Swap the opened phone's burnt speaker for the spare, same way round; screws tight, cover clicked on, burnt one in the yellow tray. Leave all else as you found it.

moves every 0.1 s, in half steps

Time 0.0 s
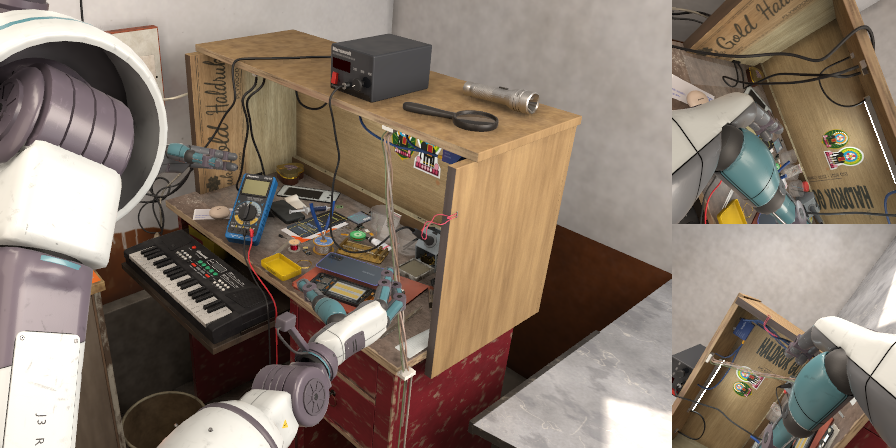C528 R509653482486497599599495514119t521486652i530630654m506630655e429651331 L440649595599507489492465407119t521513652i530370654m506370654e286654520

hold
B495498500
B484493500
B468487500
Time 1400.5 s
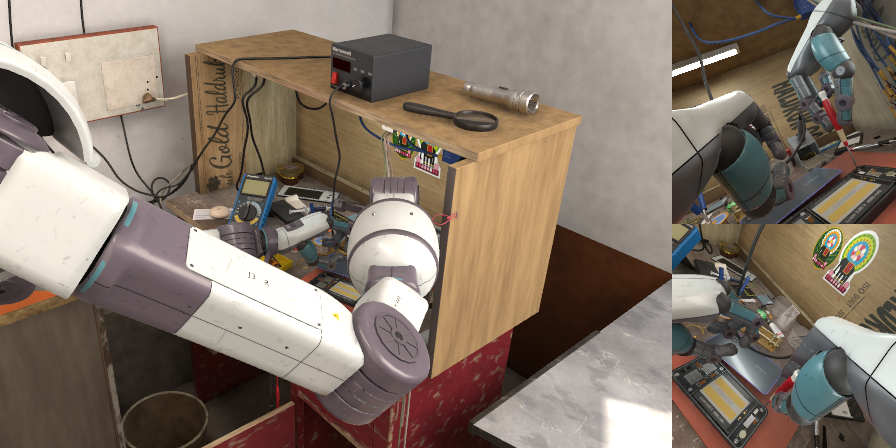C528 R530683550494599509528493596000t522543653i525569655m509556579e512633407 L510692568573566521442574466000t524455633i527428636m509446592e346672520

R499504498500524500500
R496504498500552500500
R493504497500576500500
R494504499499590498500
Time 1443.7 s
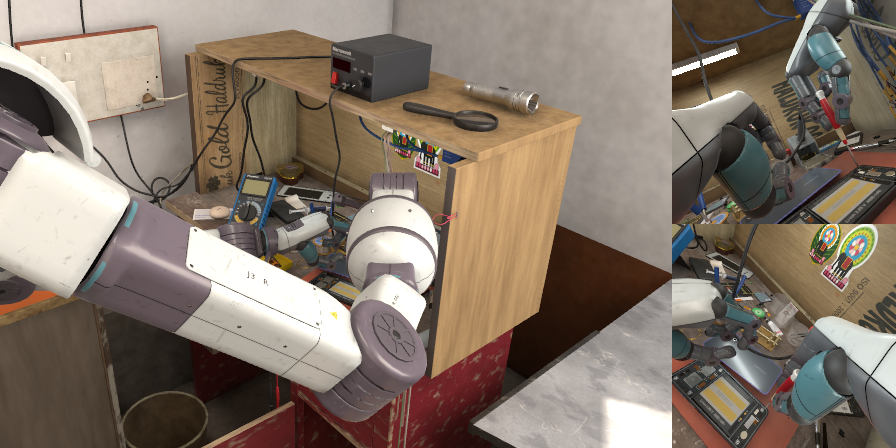C528 R529683551493600506531496595000t521544653i524570655m509556579e511633409 L510692568573566521442574466000t524455633i527428636m509446592e346672520

hold
hold
R499502498
R498502497
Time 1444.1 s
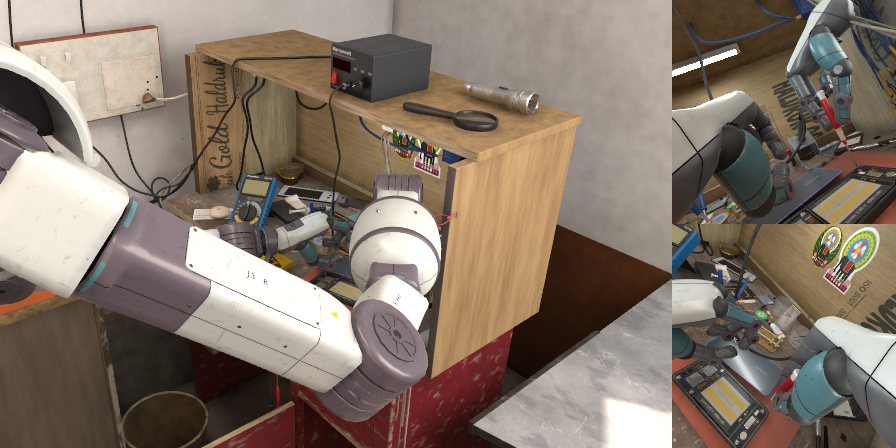C528 R530683551491599508528495596000t521544653i524570655m509556579e512633409 L510692568573566521442574466000t524455633i527428636m509446592e346672520

R496502498
R497502499
hold
R500504500
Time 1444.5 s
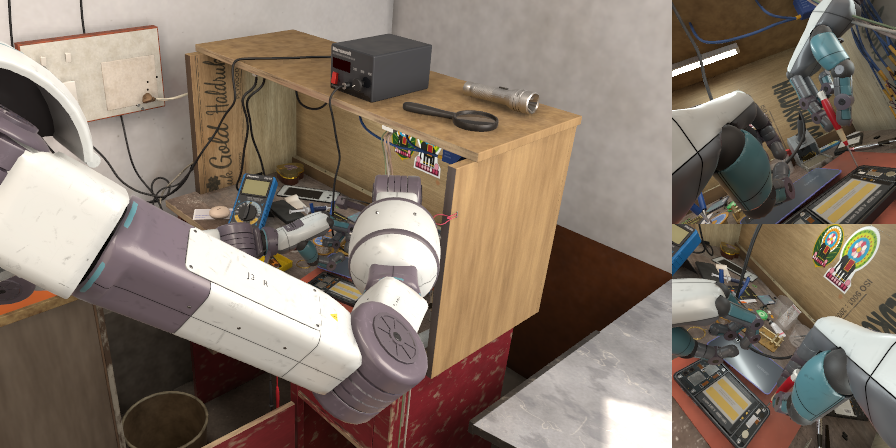C528 R529683550491599508528495596000t521544653i524570655m509556579e511633408 L510692568573566521442574466000t524455633i527428636m509446592e346672520

R500506500
R500510500
hold
hold
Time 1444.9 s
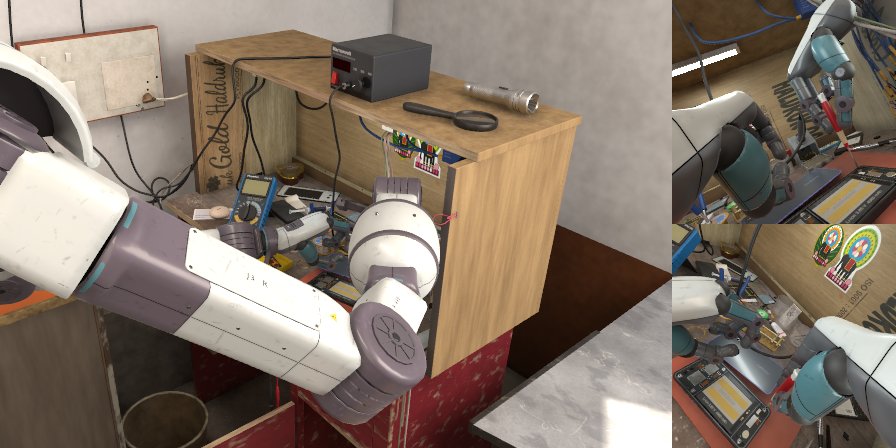C528 R529684550491599508528495596000t521544653i524570655m509556579e511633408 L510692568573566521442574466000t524455633i527428636m509446592e346672520

hold
hold
R502500499
R502494499
R503494501
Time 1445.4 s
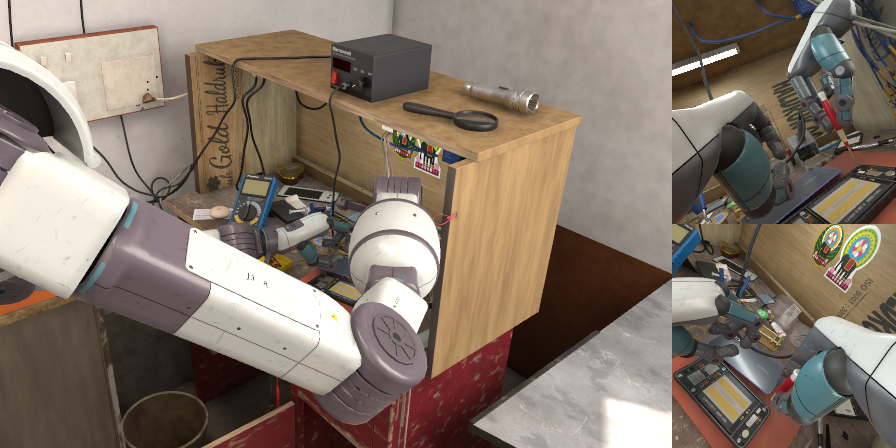C528 R529683550491599508528495596000t521544653i524570655m509556579e511633408 L510692568573566521442574466000t524455633i527428636m509446592e346672520

R504494502
R504498502
R503500501
R500504500
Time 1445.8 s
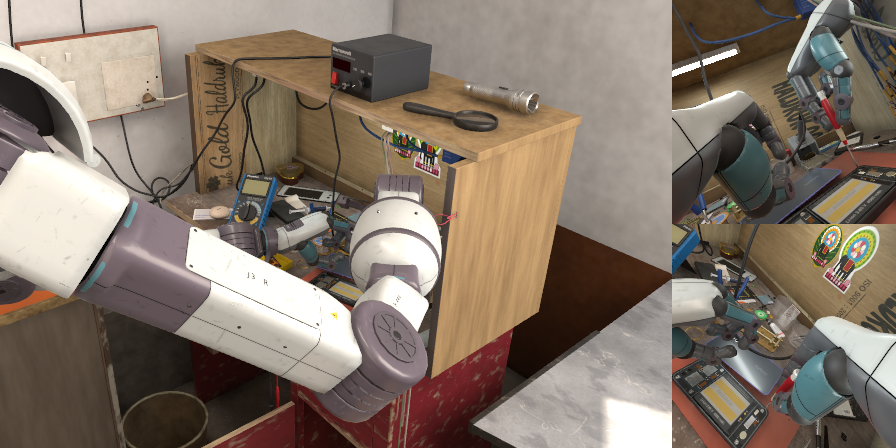C528 R530683551491599508528495596000t521544653i524570655m509556579e511633409 L510692568573566521442574466000t524455633i527428636m509446592e346672520

hold
R500506500
R500508500
hold
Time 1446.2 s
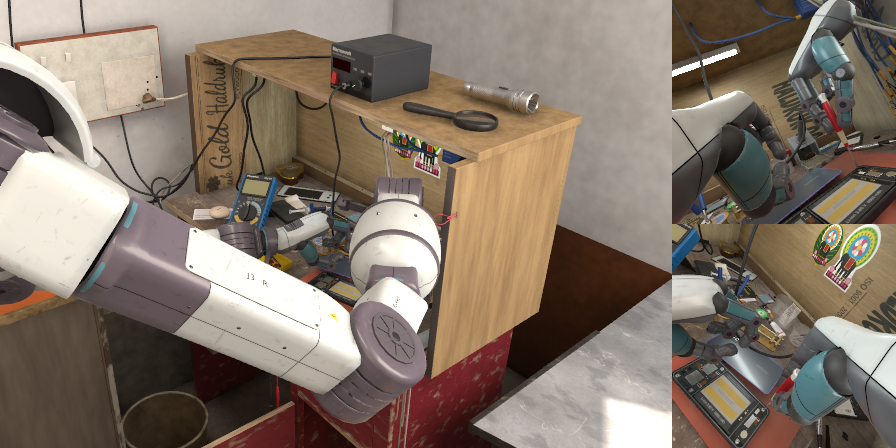C528 R530684551491599508528495596000t521544653i524570655m509556579e511633409 L510692568573566521442574466000t524455633i527428636m509446592e346672520

hold
hold
R502498499
R502492499
R500492500
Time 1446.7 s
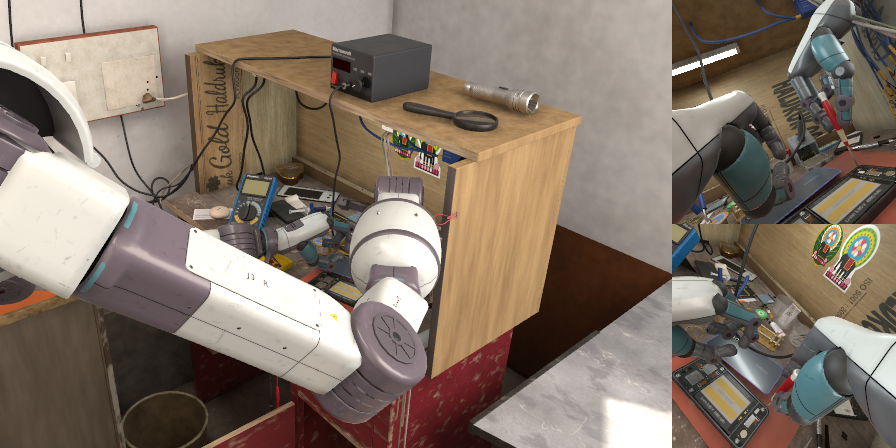C528 R530683550491599508528495596000t521544653i524570655m509556579e511633408 L510692568573566521442574466000t524455633i527428636m509446592e346672520

R497496499
R497502499
R499504498
R500506500
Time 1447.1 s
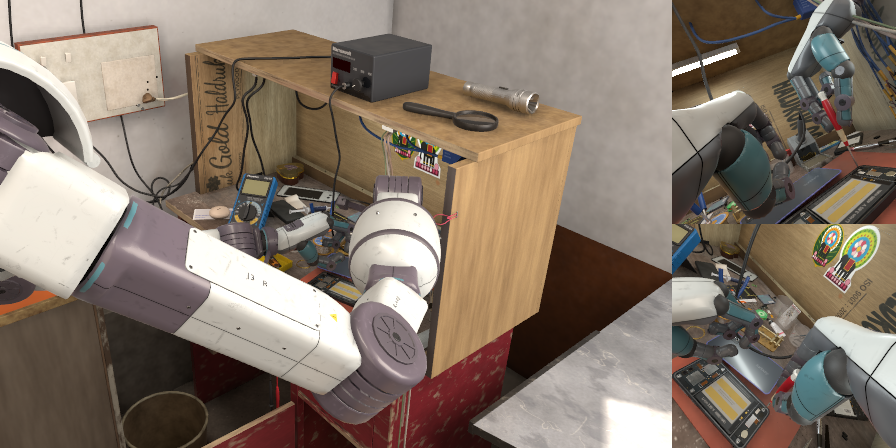C528 R529683550491599508528495596000t521544653i524570655m509556579e511633408 L510692568573566521442574466000t524455633i527428636m509446592e346672520

R500508500
hold
hold
R499506498498524501500
R499506498498550501500
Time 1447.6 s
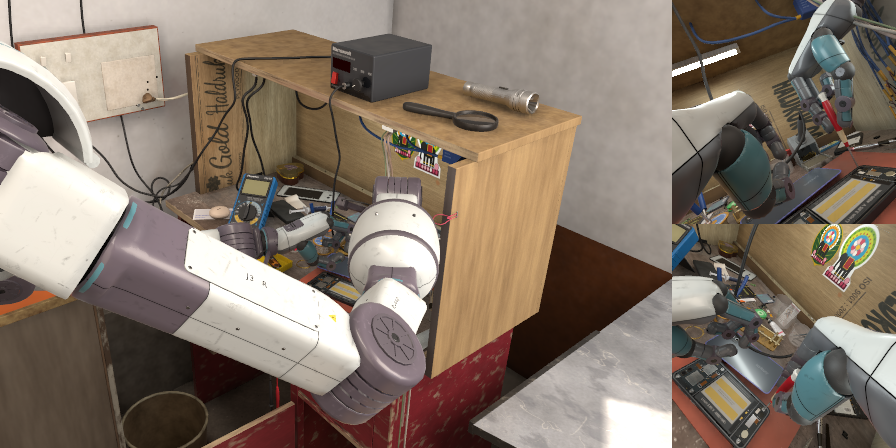C528 R530684550491599508529495595000t521544653i524570655m509556579e511634408 L510692568573566521442574466000t524455633i527428636m509446592e346672520

R495506496499572498500
R495506496499586498500
R494506499499596498500
R497506499499598498500e437544565
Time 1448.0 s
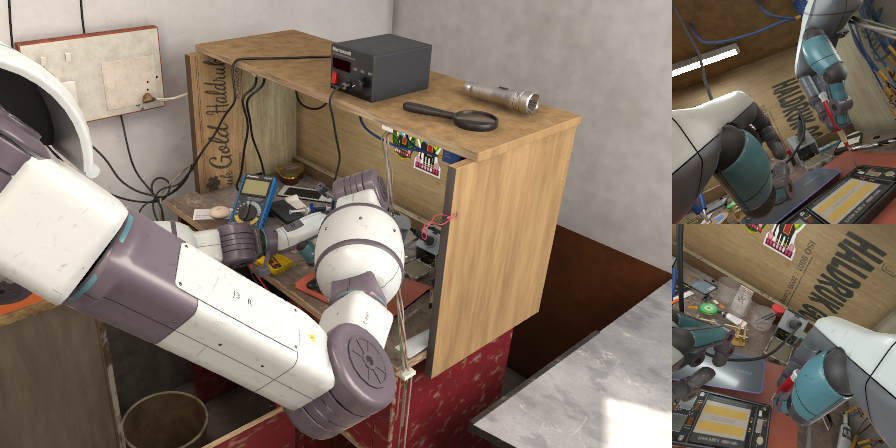C528 R529684550494599511573497568000t521544653i524570655m509556579e501644412 L510692568573566521442574466000t524455633i527428636m509446592e346672520

R494506499498600497500
R496506498495600496500
R493506500496596498500e434512605
R494504502496588498500
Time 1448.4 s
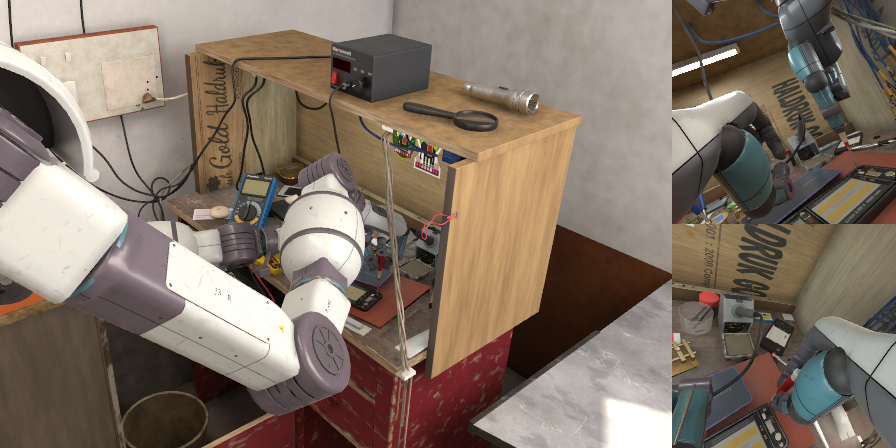C528 R529684549502599512600498498000t521544653i524570655m509556579e488650429 L510692568573566521442574466000t524455633i527428636m509446592e346672520

R496504501495560496500
hold
R501504497496506498500
hold
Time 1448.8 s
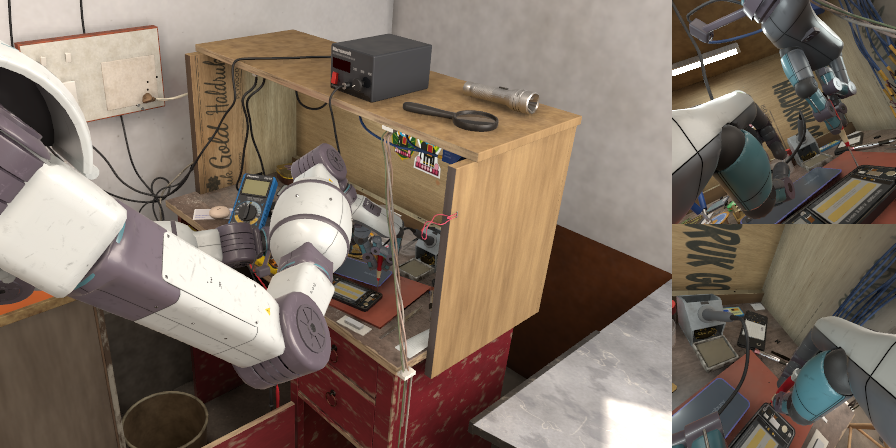C528 R529684549506599510596496472000t521544653i524570655m509556579e483649438 L510692568573566521442574466000t524455633i527428636m509446592e346672520

Rt504513496i502486495
R499498503
R499492503500498500500
R501490502500474500500
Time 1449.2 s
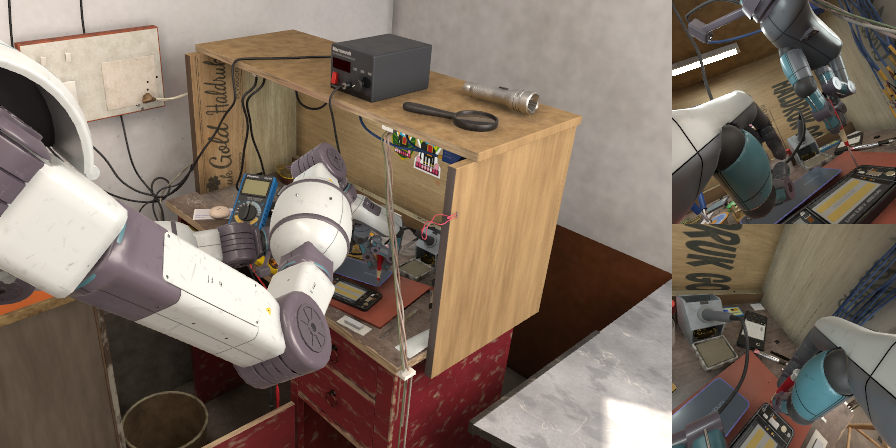C528 R529684549506599509596496472000t522544653i524570655m509556579e483649438 L510692568573566521442574466000t524455633i527428636m509446592e346672520

R503494501500446500500e540498441
R505500497500430500500
R504500499501426502500
R503500501501426502500e553488423
